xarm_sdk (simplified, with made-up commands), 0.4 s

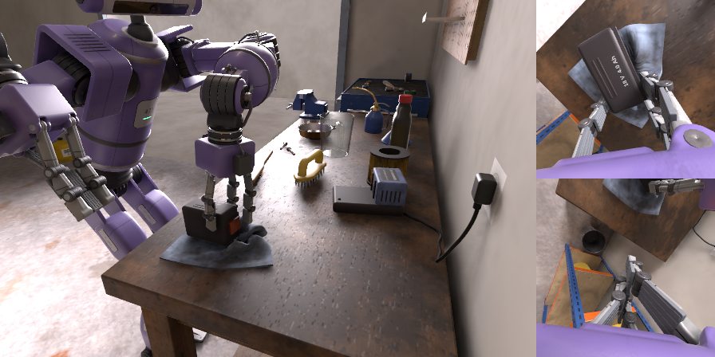R 422 -506 212, 56 4 -82, 78 32 55, 0. L 496 -274 76, -7 -2 -100, 38 92 -5, 61. Camera 808 -778 424, -35 84 -42, 92 38 -2
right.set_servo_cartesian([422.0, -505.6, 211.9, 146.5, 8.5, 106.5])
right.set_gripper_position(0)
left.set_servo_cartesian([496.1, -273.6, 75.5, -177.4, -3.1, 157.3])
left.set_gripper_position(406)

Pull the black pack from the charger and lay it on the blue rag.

right.set_servo_cartesian([422.3, -505.5, 211.8, 146.5, 8.5, 106.5])
right.set_gripper_position(3)
left.set_servo_cartesian([496.1, -273.6, 73.5, -177.8, -2.8, 157.3])
left.set_gripper_position(666)
